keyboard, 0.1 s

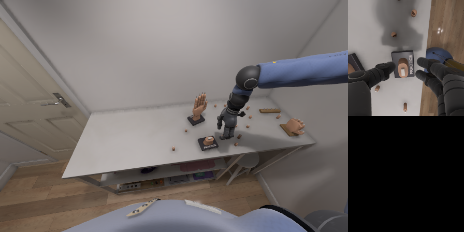R 289 595 404, 1 100 -1, 9 -1 -100, 44, tips 0 -34 177, 15 33 178, -15 33 178. Base. Camera 1607, 0 75 67, 100 0 0

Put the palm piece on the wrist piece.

> d22 f1 e3 x1
